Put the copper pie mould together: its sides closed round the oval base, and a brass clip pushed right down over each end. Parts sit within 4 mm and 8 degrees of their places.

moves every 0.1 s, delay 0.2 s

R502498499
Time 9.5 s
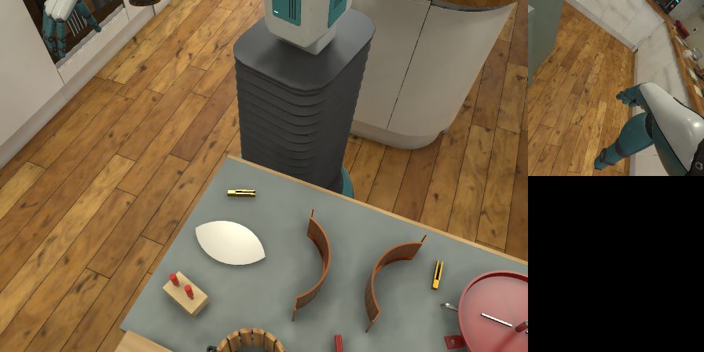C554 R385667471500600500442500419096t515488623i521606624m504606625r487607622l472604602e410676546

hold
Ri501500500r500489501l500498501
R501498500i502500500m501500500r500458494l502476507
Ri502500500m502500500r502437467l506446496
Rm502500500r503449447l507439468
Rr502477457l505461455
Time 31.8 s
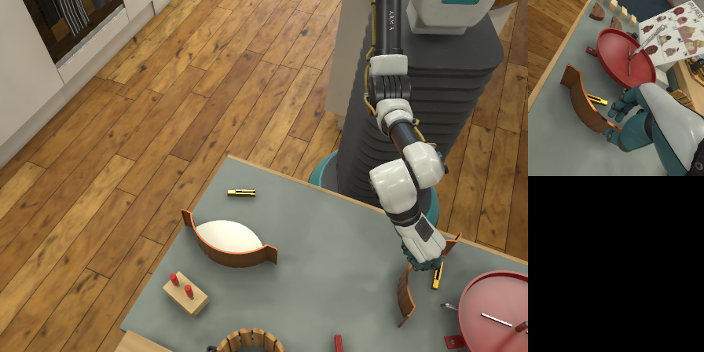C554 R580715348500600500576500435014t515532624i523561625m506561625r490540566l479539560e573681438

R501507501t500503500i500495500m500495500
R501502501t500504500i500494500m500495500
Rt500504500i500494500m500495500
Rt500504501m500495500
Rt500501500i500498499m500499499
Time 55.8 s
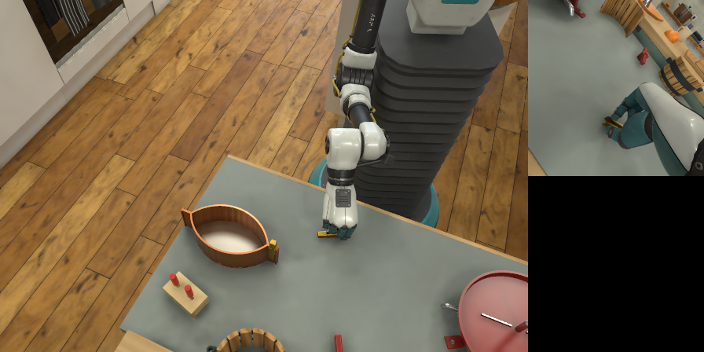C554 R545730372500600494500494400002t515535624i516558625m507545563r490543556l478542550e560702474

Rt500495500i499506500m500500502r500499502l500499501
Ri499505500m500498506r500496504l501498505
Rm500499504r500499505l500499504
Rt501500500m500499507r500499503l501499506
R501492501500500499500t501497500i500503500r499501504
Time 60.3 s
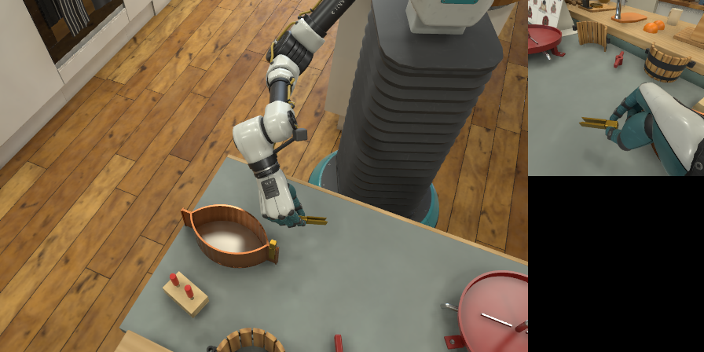C554 R516713372546589496499496400002t515533624i516556626m506545565r490541558l479541553e516681476

R448461501501509532500t502514496i503486495r499501499
R453461498499510529500m500500499r499501499
R455474501500511528500
R455489505502513528500
R454498506504514529500
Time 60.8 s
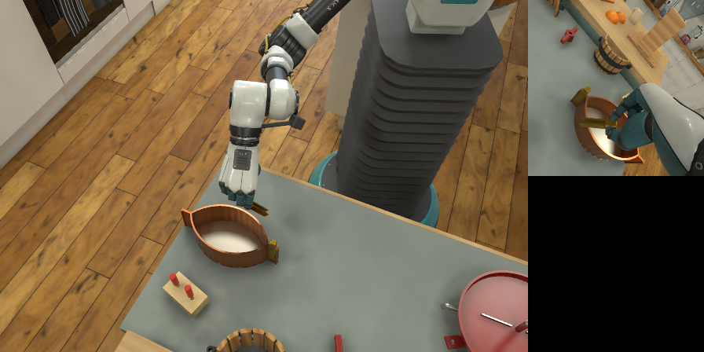C554 R484695373487599495485493401002t516534624i518556626m506545563r490543556l478542551e512676473

R455498505505515530500
R459498505506514530500
R465497504508513529500
R474503502511511524500
R483509499512508518500
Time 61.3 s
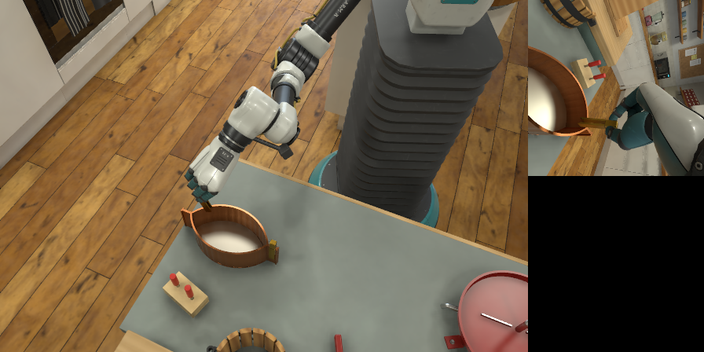C554 R460693376442581512465489407002t516534624i518556626m506545563r490543556l478542551e521680464

R492508499508504511500
R499503500
R501499501t502512496i500488495l500500499
Rt502507498i499493497
Rt502506499i499494498m500500501l501500500
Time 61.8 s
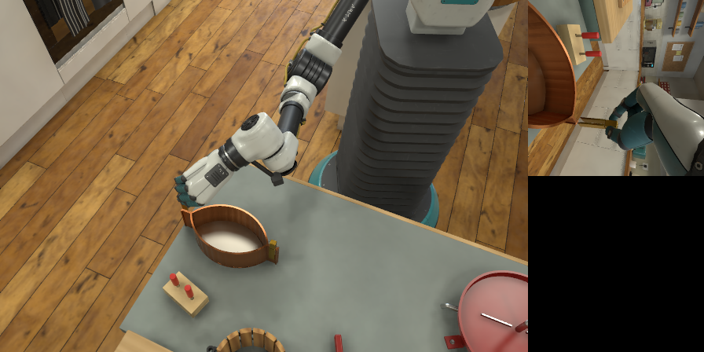C554 R455695376431568525460493409002t516534624i517556626m506545563r490543556l478542551e527681458

Rr500500501l501500501
Rt501506498m500499502
R502498500
hold
R502498501
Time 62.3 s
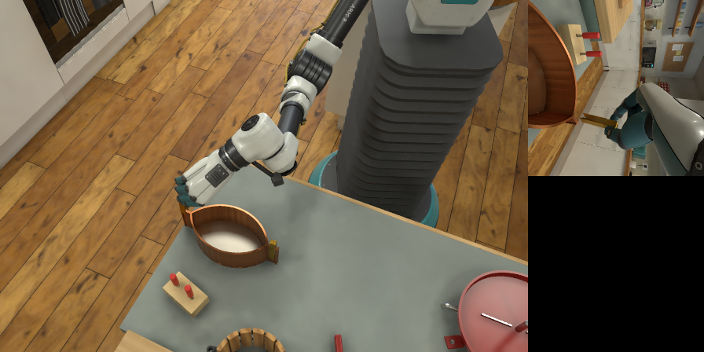C554 R455696376431568525460493409002t517533624i516557626m506545564r490543557l478542552e527681458

hold
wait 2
R500499501503498499500
R500500502505495498500t499506499r500499501l500499501
R500502502505495497500
R501506502504496498500
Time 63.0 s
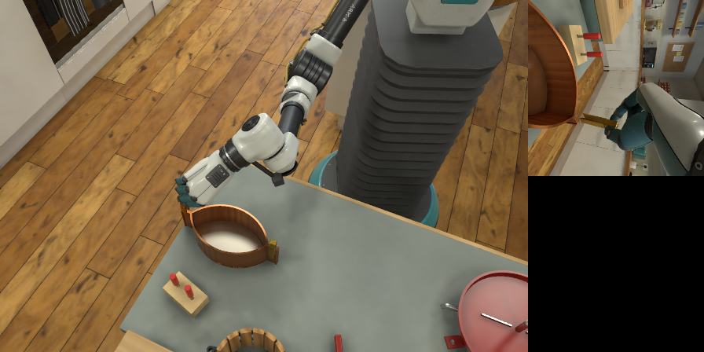C554 R455696376431568525462496408002t517533624i516556626m506544565r490543557l478542552e527681458

R501508502
R501508501
R501504501
hold
hold
